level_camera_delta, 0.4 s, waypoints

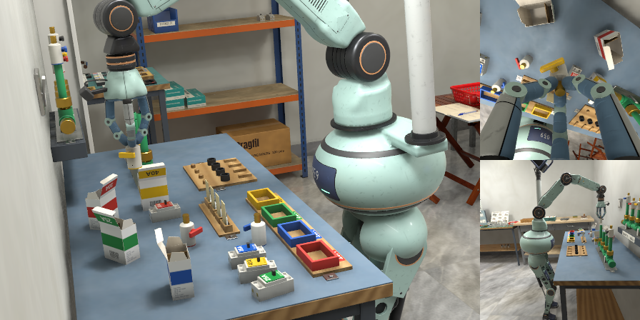R -257 349 1292, 0 100 0, -23 0 97, 8, tips 0 -12 146, 10 6 146, -11 6 146. Base. Camera 574, -2 30 95, 100 8 0

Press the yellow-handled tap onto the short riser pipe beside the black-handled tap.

R489487567501464500504t500520488i477488482m525484481 B500500500
